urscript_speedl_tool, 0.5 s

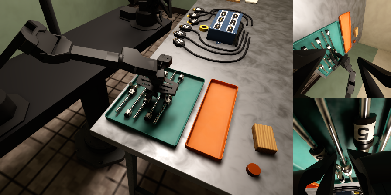R 66 563 559, 21 92 32, -90 5 43, 22. L 85 352 785, 40 62 -68, 28 -78 -55, 66. Camera 587, 2 72 70, 100 -2 0

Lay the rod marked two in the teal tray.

speedl(in_tool([0.016, 0.013, -0.095, 0.00, 0.00, 0.01]), a=5) # right
rq_move(168) # right
speedl(in_tool([0.000, 0.000, 0.000, 0.00, 0.00, 0.00]), a=5) # left
rq_move(1) # left
